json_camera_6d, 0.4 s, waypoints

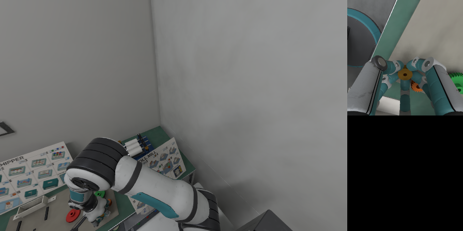R -406 563 661, 0 80 60, -17 -59 79, 19, tips 0 -18 145, 17 -5 146, 10 15 146, -10 14 146, -16 -6 146. Base. Camera 905, 0 -80 -60
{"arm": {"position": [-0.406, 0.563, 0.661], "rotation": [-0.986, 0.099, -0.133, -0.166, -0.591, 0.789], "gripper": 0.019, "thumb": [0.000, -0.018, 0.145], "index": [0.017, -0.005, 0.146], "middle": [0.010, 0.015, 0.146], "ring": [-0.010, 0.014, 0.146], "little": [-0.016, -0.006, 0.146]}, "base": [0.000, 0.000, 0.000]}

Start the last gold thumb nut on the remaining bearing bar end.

{"arm": {"position": [-0.406, 0.561, 0.661], "rotation": [-0.986, 0.099, -0.133, -0.166, -0.591, 0.790], "gripper": 0.005, "thumb": [0.000, -0.007, 0.139], "index": [0.001, -0.001, 0.136], "middle": [-0.001, -0.001, 0.135], "ring": [-0.001, 0.002, 0.137], "little": [0.001, 0.002, 0.135]}, "base": [0.000, 0.000, 0.000]}
